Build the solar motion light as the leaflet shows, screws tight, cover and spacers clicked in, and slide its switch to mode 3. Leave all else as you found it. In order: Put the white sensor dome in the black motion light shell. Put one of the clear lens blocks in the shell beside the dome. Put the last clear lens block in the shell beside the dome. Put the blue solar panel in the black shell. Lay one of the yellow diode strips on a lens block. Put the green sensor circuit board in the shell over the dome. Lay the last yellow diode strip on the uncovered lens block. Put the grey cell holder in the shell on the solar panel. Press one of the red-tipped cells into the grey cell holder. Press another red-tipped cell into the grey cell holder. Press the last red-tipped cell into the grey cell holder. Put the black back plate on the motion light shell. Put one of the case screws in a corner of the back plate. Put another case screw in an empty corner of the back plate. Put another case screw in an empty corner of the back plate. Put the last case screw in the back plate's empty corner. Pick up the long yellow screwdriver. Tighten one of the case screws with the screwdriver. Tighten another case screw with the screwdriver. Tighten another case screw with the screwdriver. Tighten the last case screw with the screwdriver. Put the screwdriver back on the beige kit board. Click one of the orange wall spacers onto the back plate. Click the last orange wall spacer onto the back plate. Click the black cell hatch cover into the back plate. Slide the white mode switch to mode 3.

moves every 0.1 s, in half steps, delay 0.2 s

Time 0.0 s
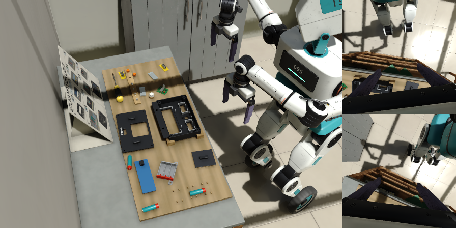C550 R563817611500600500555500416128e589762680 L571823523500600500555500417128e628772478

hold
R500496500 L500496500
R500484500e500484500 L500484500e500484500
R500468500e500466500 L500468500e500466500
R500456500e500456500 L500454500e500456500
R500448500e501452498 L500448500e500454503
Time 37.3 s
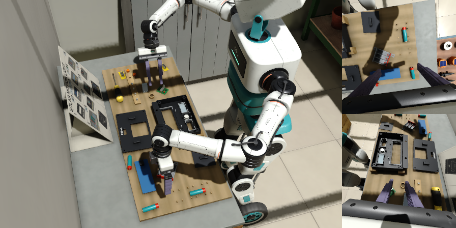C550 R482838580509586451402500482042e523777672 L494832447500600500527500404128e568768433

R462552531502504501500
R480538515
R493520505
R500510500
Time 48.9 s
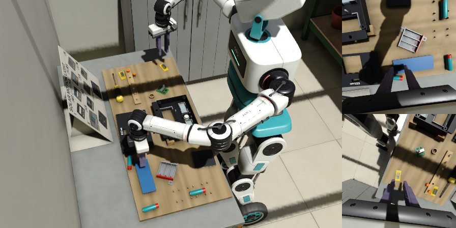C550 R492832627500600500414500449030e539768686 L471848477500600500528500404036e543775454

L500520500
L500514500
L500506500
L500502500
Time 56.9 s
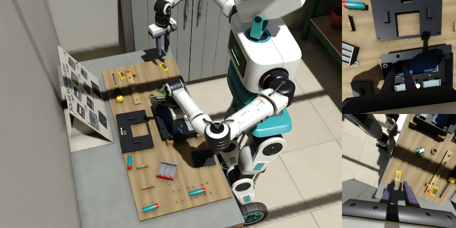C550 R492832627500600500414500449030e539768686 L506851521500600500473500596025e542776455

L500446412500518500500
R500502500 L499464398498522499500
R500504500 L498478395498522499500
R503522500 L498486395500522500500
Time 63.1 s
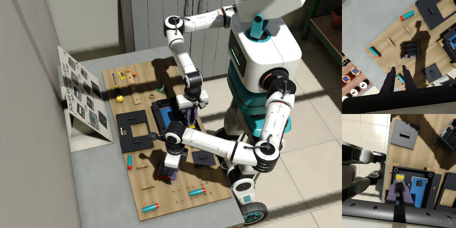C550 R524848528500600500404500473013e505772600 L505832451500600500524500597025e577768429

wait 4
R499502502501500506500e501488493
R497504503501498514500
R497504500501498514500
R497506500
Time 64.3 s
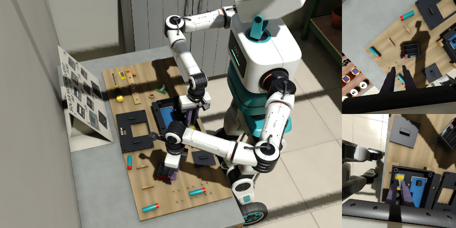C550 R524849528492600501404493472013e506770598 L505832451500600500524500597025e577769429

R502504501494500495500
R502504501499500489500
R500504500503500487500
R500504500504500493500
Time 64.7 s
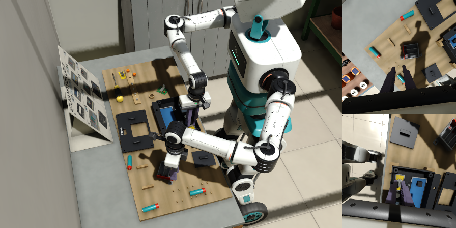C550 R524850528493600497404493472013e505771600 L505832451500600500524500597025e577769429

R498502499503500497500
hold
hold
hold
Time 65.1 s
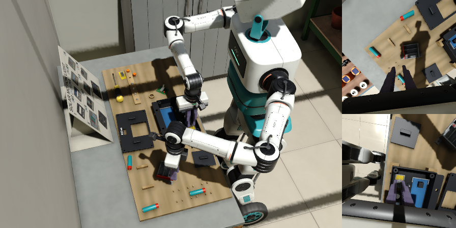C550 R524851528500600500404500472013e505773600 L505832451500600500524500597025e577769429

R502500501500500500510
R500500500500500500508
R499500502
hold
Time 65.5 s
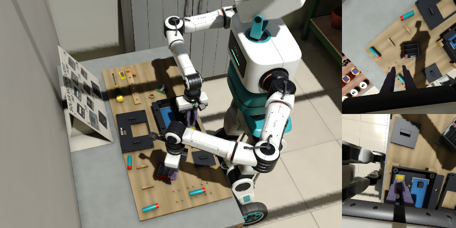C550 R524851528500600500404500472013e505773600 L505832451500600500524500597025e577769429

hold
hold
R500496500
R497490503500498500500
R492474516500494500500
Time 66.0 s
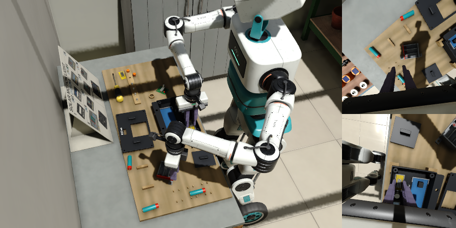C550 R524851528500600500404500472021e505773600 L505832451500600500524500597025e577769429

R482456534500488500500
R470454556500480500500
R462464575500472500500
R454480587500466500500
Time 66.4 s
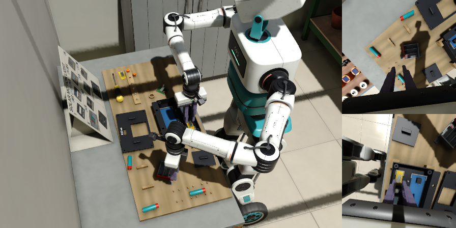C550 R522845532500600500405500467021e504770605 L505832451500600500524500597025e577769429

R452492590501466498500
R453500591503466500529
R453502591502466501500
R452502593502466501500
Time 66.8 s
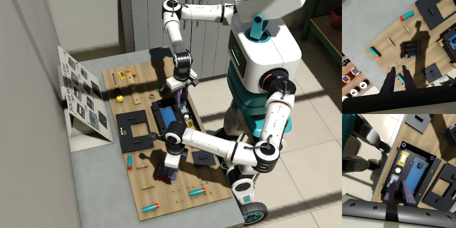C550 R512839550500600499416500446021e503767625 L505832451500600500524500597025e577769429

R451502591503464500500
R453508588503466500500
R454518584502468501500
R463526570502474501500
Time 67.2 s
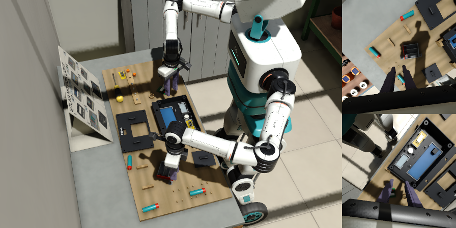C550 R501840570500600499433500425050e507768645 L505832451500600500524500597025e577769429

R475530549500482500500e519506536
R486526527500488500500
R494516511
R499508502
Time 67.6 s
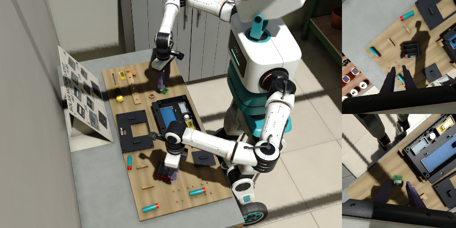C550 R493845586500600499449500414050e513770658 L505832451500600500524500597025e577768429

hold
hold
hold
hold
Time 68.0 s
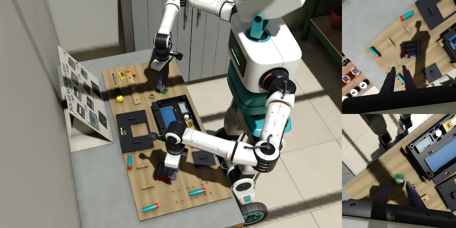C550 R492847587500600500451500413050e513771659 L505832451500600500524500597025e577768429

hold
R500502500
R500506500
R500516500
R497528500
R497534500
R500532500
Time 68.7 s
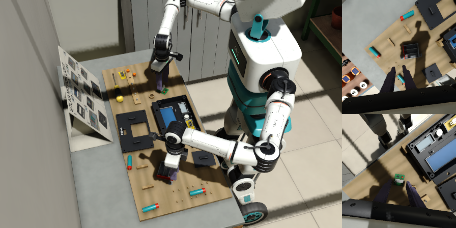C550 R492849587500600500451500413050e513771659 L505832451500600500524500597025e577768429

R501522498502500501500
R501512498
R500506500
hold
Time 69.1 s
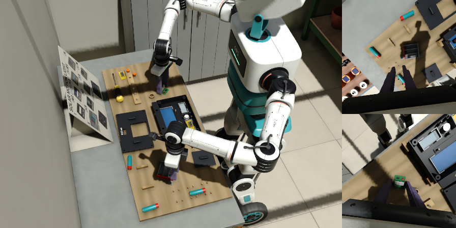C550 R492855587500600500451500413050e513774658 L505832451500600500524500597025e577768429

hold
R500500500500500500480
hold
hold
hold
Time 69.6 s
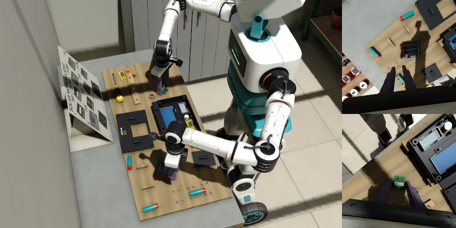C550 R492856587500600501451500413050e512775658 L505832451500600500524500597025e577768429

hold
hold
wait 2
R500488500
R501474498500504500500
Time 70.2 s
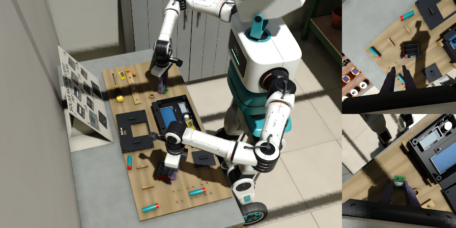C550 R492856587500600501451500413033e512775658 L505832451500600500524500597025e577768429

R505450491500514500500
R511430483500524500500
R517434473500540500500
R522452464500552500500
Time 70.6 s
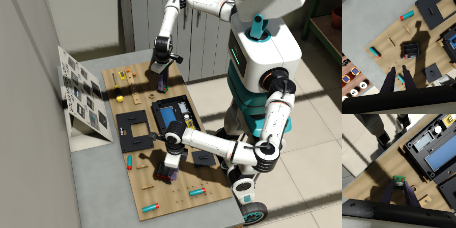C550 R493848586499600500445500417033e512772658 L505832451500600500524500597025e577768429

R524476458500558497500e484482466
R526492456498562499500
R524498458500564500500
R524500458500562500500
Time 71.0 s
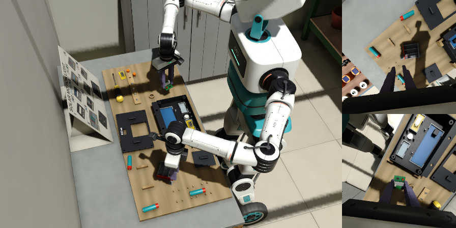C550 R498839578500600501416500445033e510767652 L505832451500600500524500597025e577769429

R526502456498562499500
R526500456498562499500
R527500458500562500500
R526500459499562502500
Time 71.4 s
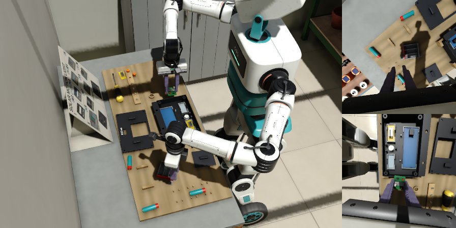C550 R504839568500600500400500490033e506767644 L505832451500600500524500597025e577769429

R524500458499564502500
R526500456498564499500
R527500458498562499500e493492458
R526500459500562500500
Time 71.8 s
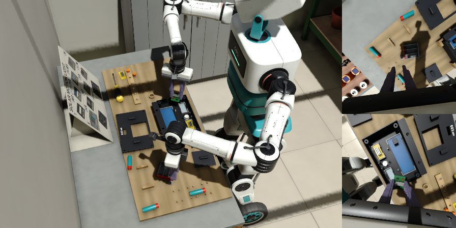C550 R509839558500600500407500538033e504767634 L505832451500600500524500597025e577769429

R524500458500562500500
R526504456498562499500
R524512458498560499500
R522520461500556500500
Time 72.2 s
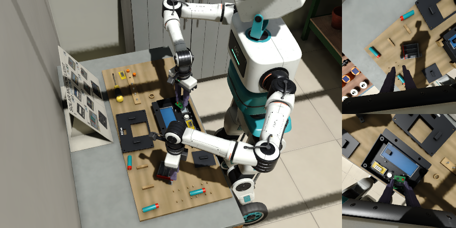C550 R515839549500600500435500576033e503766624 L505832451500600500524500597025e577768429

R519526471500544500500
R512526482500530500500
R505520491499516502500
R501512496
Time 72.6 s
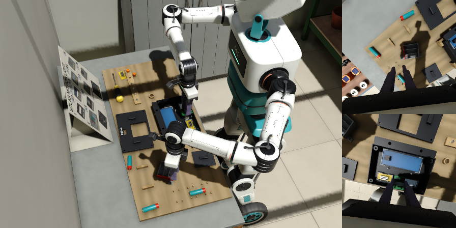C550 R520844542501600500468500595033e503768615 L505832451500600500524500597025e577768429

hold
hold
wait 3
R502502501
R502502501501502498500
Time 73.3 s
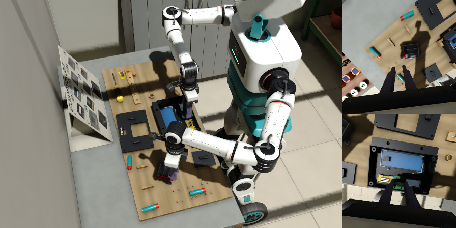C550 R520846541500600500472500596033e503770613 L505832451500600500524500597025e577768429

R500504500
R500508500500500500500
R500510500
R500508500
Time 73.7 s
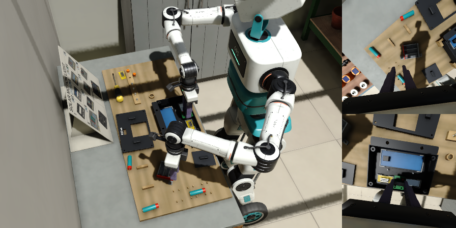C550 R520847541501600500473500596033e503770613 L505832451500600500524500597025e577768429

R500508500
R500510500
R500508500
hold
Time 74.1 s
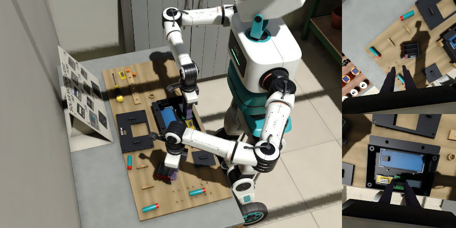C550 R520849541500600500472500596033e503771613 L505832451500600500524500597025e577768429

hold
R500500500500500500510
R500500500500500500508
hold
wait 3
